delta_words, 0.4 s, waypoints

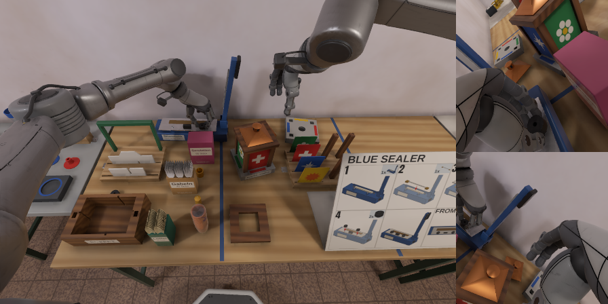R 136 331 444, 0 100 0, -15 0 99, 64, tips 12 11 134, 26 91 135, 7 91 136, -11 43 71. L -106 572 612, 0 100 0, -100 0 -1, 18, tips 16 -35 134, 26 -71 136, 6 -67 134, -11 -45 61. Base. Head 2 50. Camera 654, 0 77 63, 100 0 0

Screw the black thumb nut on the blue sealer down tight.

R right 1 near 1 open 1t500499500i500500500m500500500r500500499 L right 3 up 2 near 3 cw 16 open 2t500501500i499500500m500499500r500501500 B500500500
